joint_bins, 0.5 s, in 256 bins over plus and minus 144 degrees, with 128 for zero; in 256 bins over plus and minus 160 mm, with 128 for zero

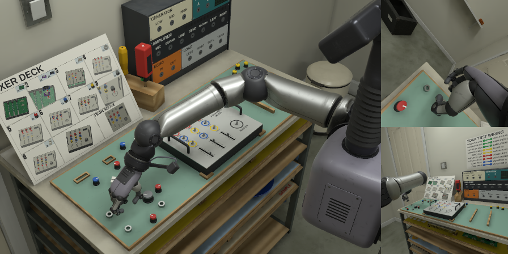R joints 95 5 75 71 -68 -43 -19, 509 186 79, -1 -2 -100, 21 98 -2, 17, tips 14 18 90, 14 60 91, 5 37 62, -9 34 56. Torso joints 722. Base. Camera -32 743 970, 42 -65 -64, -84 -54 0

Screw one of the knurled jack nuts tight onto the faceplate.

123 124 129 119 131 125 114 56 128 128 128 128 128 128 128 128 128 128 128 128 128 128 128 128
